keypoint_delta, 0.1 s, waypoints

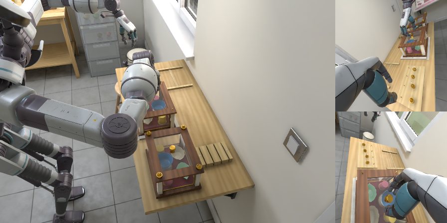R -82 877 1052, -5 98 -21, 44 21 87, 43, tips 21 27 153, 33 90 155, 9 89 155. L -240 831 1489, 0 100 0, -86 0 50, 19, tips 21 -31 153, 23 -86 155, 9 -55 93. Base. Camera 1067, 1 70 72, 100 -1 0

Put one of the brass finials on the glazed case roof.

R500474500500499499499499500t500500500i500500500m500501500 L500500500504500497496500501t500500500i500500500m500501499 B500500500
